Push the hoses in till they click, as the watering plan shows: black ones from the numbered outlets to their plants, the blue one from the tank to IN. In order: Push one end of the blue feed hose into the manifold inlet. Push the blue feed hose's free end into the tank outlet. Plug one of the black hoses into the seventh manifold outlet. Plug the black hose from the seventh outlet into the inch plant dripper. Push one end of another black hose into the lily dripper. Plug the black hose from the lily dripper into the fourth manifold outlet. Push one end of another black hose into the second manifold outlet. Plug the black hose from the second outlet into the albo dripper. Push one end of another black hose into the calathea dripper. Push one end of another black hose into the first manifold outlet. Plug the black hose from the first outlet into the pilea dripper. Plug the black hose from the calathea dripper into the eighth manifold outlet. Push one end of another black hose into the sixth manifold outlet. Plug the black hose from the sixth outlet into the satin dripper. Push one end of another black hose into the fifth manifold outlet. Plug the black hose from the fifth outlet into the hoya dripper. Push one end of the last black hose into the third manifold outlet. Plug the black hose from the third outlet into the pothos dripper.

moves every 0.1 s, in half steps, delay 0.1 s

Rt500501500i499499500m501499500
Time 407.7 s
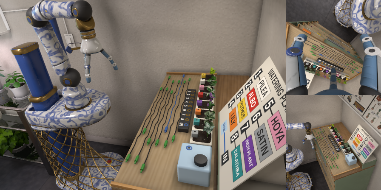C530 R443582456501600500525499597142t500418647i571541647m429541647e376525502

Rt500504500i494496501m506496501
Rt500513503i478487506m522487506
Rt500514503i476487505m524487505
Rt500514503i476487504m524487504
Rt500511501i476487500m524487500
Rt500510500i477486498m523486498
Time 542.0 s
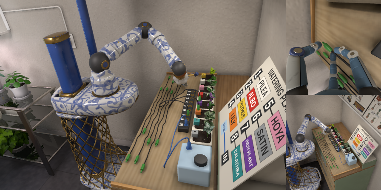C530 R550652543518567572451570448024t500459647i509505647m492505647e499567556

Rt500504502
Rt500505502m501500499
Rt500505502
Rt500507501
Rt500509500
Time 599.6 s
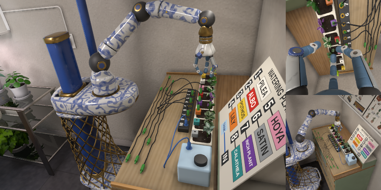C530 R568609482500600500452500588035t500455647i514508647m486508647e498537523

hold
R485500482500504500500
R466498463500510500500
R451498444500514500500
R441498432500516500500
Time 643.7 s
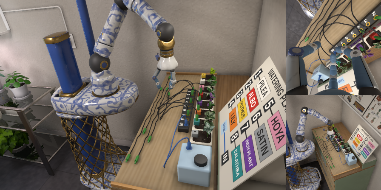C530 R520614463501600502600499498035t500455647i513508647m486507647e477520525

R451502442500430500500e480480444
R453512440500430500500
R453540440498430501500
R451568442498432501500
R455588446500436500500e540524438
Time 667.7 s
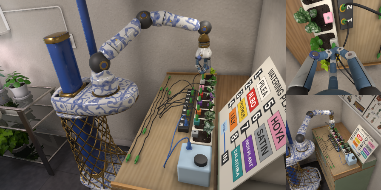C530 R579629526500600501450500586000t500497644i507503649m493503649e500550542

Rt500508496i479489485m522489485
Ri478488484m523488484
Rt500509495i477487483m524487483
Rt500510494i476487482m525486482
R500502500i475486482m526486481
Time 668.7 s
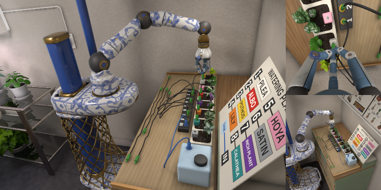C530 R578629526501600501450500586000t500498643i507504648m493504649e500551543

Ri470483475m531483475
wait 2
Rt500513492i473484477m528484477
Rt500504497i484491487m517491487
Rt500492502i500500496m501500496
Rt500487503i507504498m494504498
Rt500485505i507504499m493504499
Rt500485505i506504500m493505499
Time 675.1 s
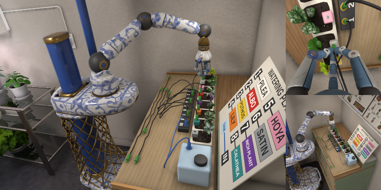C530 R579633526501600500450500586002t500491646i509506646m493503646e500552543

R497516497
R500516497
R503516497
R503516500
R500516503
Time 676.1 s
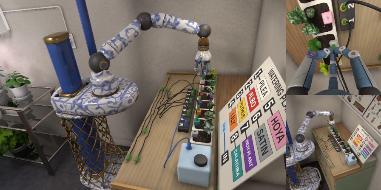C530 R579633526501600500450500586002t500491646i509506646m493503645e500552543

hold
hold
R501508504
R501500504
R503496503
R501492502
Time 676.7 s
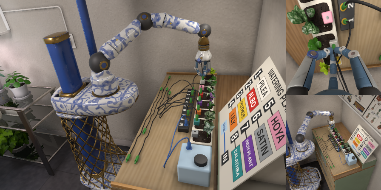C530 R579633526500600500450500586002t500491646i510505647m493503646e500552543

hold
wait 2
Rt500504498i493496496
R500498503t500500499i497499497m501500498
Rt500494500i503502499m494504500
Rt500492501i506504500m491506501
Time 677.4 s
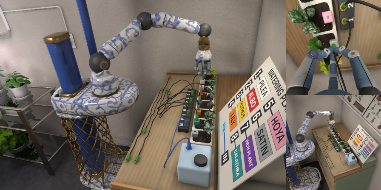C530 R579632526500600500450500586002t500491646i510505647m493503646e500552543

R500500500t500492501m491506501
Rm495503501
Rt500498500
hold
R499486498t500495500i504503500m495503500
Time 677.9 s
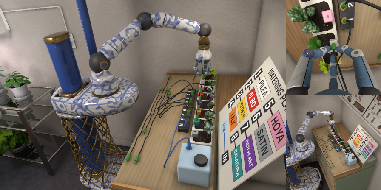C530 R579632527500600501450500586019t500482647i515509647m485509647e500552543

R500462497t500489500i509505500m491505500
R505438491t500487500i511506500m488507500
R512424480i509505500m491505500e505488478
R515422474
R512430480
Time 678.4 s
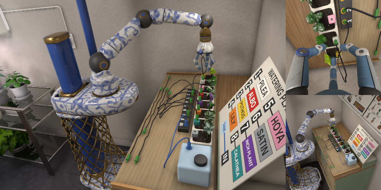C530 R581618524501600500450500586044t500469647i526515647m474515647e500549540

R508450488
R503476495
hold
hold
Rt500487500i493496500m507496500
Ri494497502m506497502
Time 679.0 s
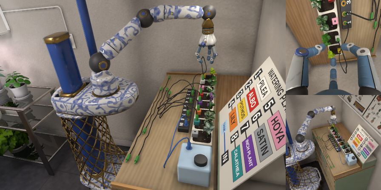C530 R582610521501600500449500586047t500468647i527516647m473516647e501547535

Ri494497502
Ri493496500m507496500
Ri491495499m509495499
Rm508495498
Ri495497499m505497499
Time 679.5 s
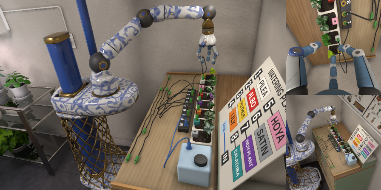C530 R582610521501600500449500586042t500456647i518511648m482511648e501547535

hold
hold
R494500502498512501500t500505500i495497500m505497500
R488500505498526501500
R482498507500538500500t500505500i495497500m505497500
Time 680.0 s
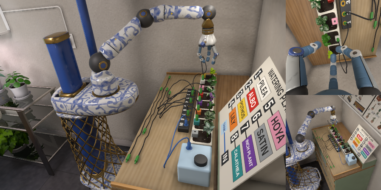C530 R581610521500600500452500588033t500456647i513508647m487508647e501547536

R479498509499546498500t500505500i494496499m505497500
R475498511499556498500t500505500i494496500m505497500e480494532
R472498513499564498500t500505500m505497500
R471498512497568500500t500505500i497498499m504498499
R469498510497568500500t500505500
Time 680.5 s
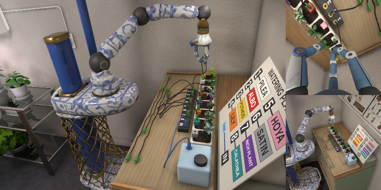C530 R576610524500600499497501600017t500464647i506503648m493503648e495545542

R469500513497568500500t500505500e476498533
R469500513497568497500t500505500e475502536
R470498514497568497500t500506500i497500499e476502533
R469498513497570497500t500506500e476502530
R469498513497570497500t500506500e479504531
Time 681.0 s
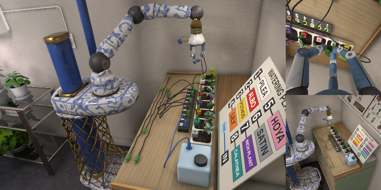C530 R567610527500600497557503582012t500472647i507502648m493503648e488544551

R471500512497568497500t500506500
R471500512497568497500t500506500
R469498513497568497500t500506500
R469498513497570497500t500506500e477514532
R469498513497568497500t500506500e478518534
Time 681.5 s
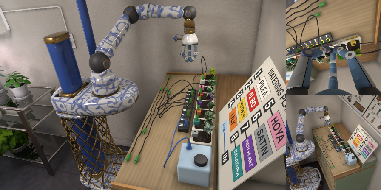C530 R559610531499600495595502531006t500481647i507502648m493503648e481544559

R472500513496568495500t500506500
R469500513496568495500t500506500
R469500513498570494500t500506500
R469498513498570494500t500506500e477520529
R471498512498568494500t500506500e477526529
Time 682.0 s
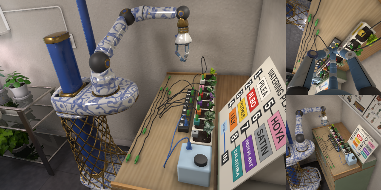C530 R551610534498600492594499467000t500490647i507503648m493503648e474548567

R469500513496568495500t500504498i493497497m507497497e478524526
R469500513496570495500t500505497i492496496m508496496e478524526
R469500513496568493500t500504497i493496496m507496496e478524526
R471500512496568493500i493496496m507496496e476526525
R469502513496568493500t500505498e478528524
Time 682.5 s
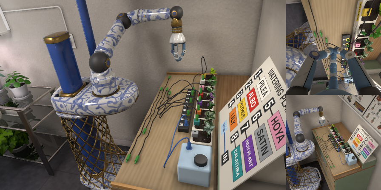C530 R543610537498599490556493417000t500492647i506503648m494504648e468554574

R471520512496568493500e479536525
R472544513496564493500e479546528
R478580511498554494500e483560530
R482610507498544494500i494496496m506496496e489572527
R484620506496538495500e486574524
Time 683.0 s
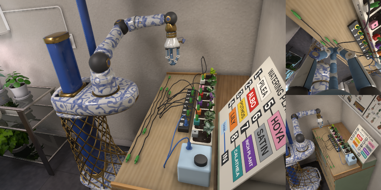C530 R535620540497599488500488401000t500492647i506503648m494503648e462566582

R484616503498536494500e487566519
R483596486499526496500t500504497e492552512
R482574469500516497500e504544505
R484548462e504526502
R488530463500502500500
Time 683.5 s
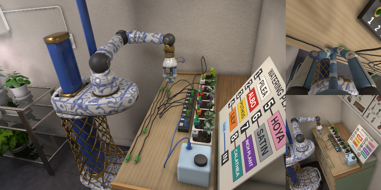C530 R531648538496599487471486405000t500492647i506503648m494503647e460582586

R492514478
Rm505497497
R500500500i495497497
hold
hold
hold
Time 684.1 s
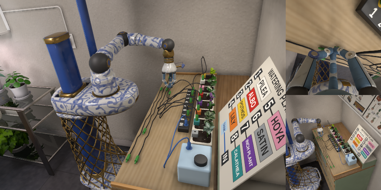C530 R529652533496599487471486405000t500491647i506503647m494503647e462584586

R498502486
R498504476
R498510476
R499514483t500509495i487492492m513492492
R498514491t500514492i481489487m519489487
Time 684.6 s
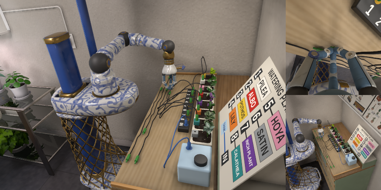C530 R529653529496599487471486405000t500492647i506503647m494503647e463584585

R500512497t500516492i479488486m521488486
R500508500t500515492
Ri479489486
hold
Rt500515492m521489486
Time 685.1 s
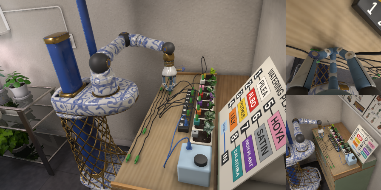C530 R528655528496599487471486405000t500492647i506502647m495502647e464584585

R501502502
R505502509
R513502518e495510504
R520502527i478488485
R525504534
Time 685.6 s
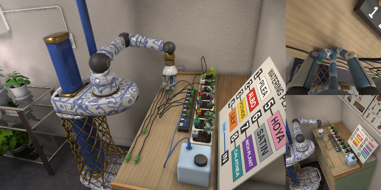C530 R530655531496599486471486405000t500493647i506502648m495502648e464585585

R527500535
R528498534
R531500534t500513493i483491488m517491488e510508497
R531500531t500506497i491495494m508495494
R527500527t500503498i495497496m505497496
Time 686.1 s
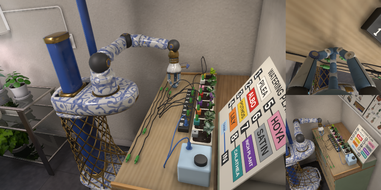C530 R538656540495599486471485406000t500492647i506502648m495502648e466586584

R519500520i495497496
R510500512
Rm505497497
Ri495497497
hold
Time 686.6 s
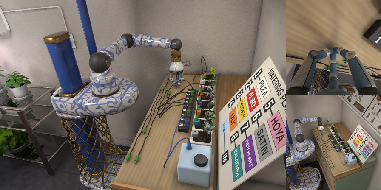C530 R541656544496599486471486405000t500492647i506503647m494503647e468587584

hold
R500488497t500502498i497498497m503498497
R499472493502500499500t500496499i504502499m496502499
R495466481507502496500t500491499i510505499m490505499
R487472466512502495500t500490500i510506500m489506500e506476495
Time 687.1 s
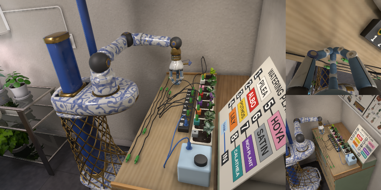C530 R541652543497599488471487405002t500490646i508503646m492504646e468585583

R486478462515502496500t500493501m492505501
R490486466513502497500
R493494480i501501500m499501500
R497498490t500501500
R499498498500500500500i499500500m501500500
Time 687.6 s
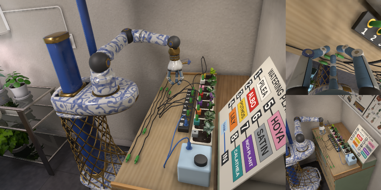C530 R539648536500600498469498405022t500481647i517509646m483509647e470578582

hold
Rt500496500i497499500m503499500
Rt500494499
Rt500494499
R500500500t500493500
Rt500491501
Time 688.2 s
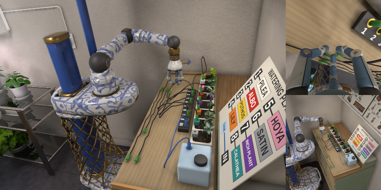C530 R539648536500600498469498405021t500477646i514508646m486508646e470578582

Rt500490501
Rt500490500
Rt500491500
Rt500490500
Rt500491500
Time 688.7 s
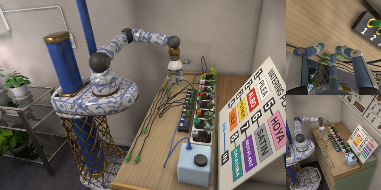C530 R539648536500600498469498405029t500464647i514508646m486508646e470578582

Rt500494500
hold
hold
R482510500
R463520499500498500500
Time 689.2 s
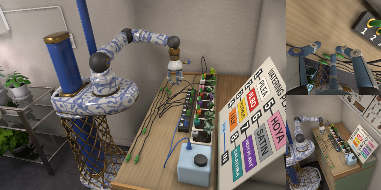C530 R539648536500600498469498405035t500455647i514508646m486508646e470578582

R454520486e479512509
R462514467501498502500
R470508452
R477502444
R482496447498500501500e521500491
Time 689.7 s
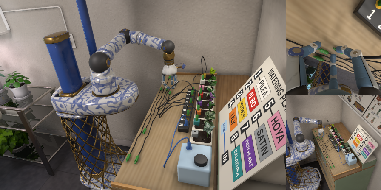C530 R529652530500600499470499405035t500455647i514508646m486508646e467579583

R487492456e518504493
R492494475e510498494
Re505496496
hold
hold
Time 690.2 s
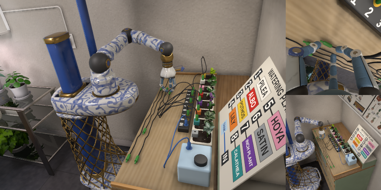C530 R526651521499600498470498405035t500455647i514508646m486508646e470578581

hold
hold
hold
hold
R499508498
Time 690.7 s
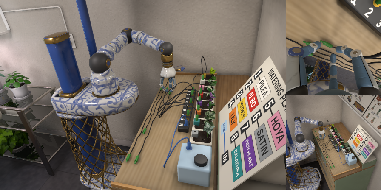C530 R526651521499600498470498405035t500455647i514508646m486508646e470578581

R497518497500502500500
R500522497
R502520499
R500516500
R500512500
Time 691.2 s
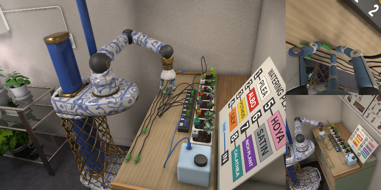C530 R526655520499600498469498405035t500455647i514508646m486508646e471580581

hold
R499502498
Rt500501500
Rt500502500
hold
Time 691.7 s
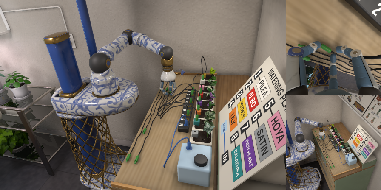C530 R526657520499600498469498405035t500454647i514508646m486508646e471580581

Rt500503499i496498500m504498500
hold
Rt500501500i496498500
Rt500499500i497498500m503498500
Rt500497501i498499500
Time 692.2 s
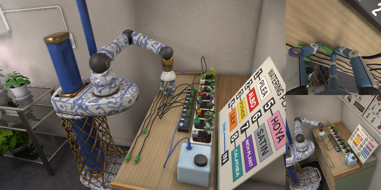C530 R526657520499600498469498405028t500457646i510506646m489506646e471580581

Rt500496501
Rt500496502
Rt500496501
Rt500499501
Rt500502499
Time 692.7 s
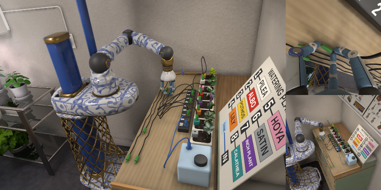C530 R526657520499600498469498405030t500452648i509505647m490505647e471580581

Rt500505498
Rt500504498
Rt500505498
hold
R499498498510500497500e512492493
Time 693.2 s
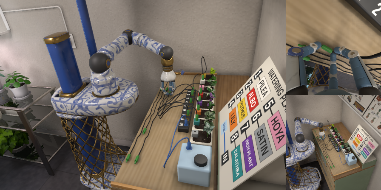C530 R526657520499600498469498405027t500456646i509505647m490505647e471581581

R498496494525500492500t500500501
R497494490535500489500t500498502e548462467
R497494490538500489500t500497502e556462458
R496494493538500489500t500498501e558464451
R496494493538500489500t500499500e560468444
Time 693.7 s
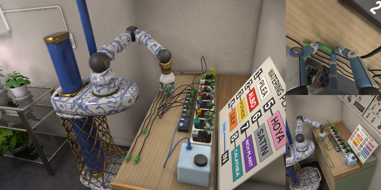C530 R526656520506598520470521407027t500456647i509505647m490505647e480574575

R495492491538500489500e562474440
R497492490538500489500e564480433
R498494491538500489500e563480426
R495496491538500489500e561468410
R494494492536500491500e555462400
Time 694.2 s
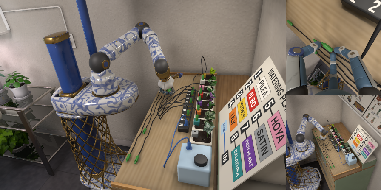C530 R526653519517584552474555420028t500455647i509505647m490505647e496567559

R496492493536500491500e549468399
R499494496525500492500e532484429
hold
hold
hold
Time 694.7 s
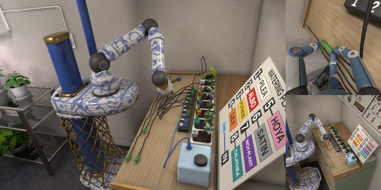C530 R525651518523567571479574436028t500455647i509505647m490505647e506561540

hold
hold
Rt500503500i497499500m503499500
Rt500506502
Rt500504503
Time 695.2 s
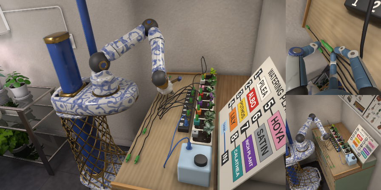C530 R525651518523567570479574436028t500456647i509505647m491505647e506561540

Rt500504502m502499499
Rt500505502
Rt500506501
Rt500507501
Rt500508500i498500499
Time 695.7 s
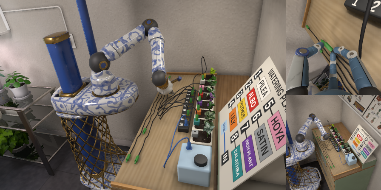C530 R525651518523567570479574436021t500464650i509504648m491504648e506561540

Rt500509500
Rt500510499
Rt500510499
Rt500510498
R500498500t500510497i497499499m504499499
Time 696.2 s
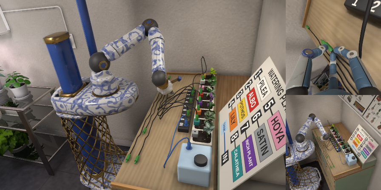C530 R525651518523567570479574436012t500477650i509504647m491504647e506561540

R500488500t500512497i494497499m506497499e494478492
R499476498e487456482
R499464498498500501500t500502499i493497499m507497499e480450488
R500456500494500502500i492497498m509496498
R500460500488500505500t500505498i489495494m511495494
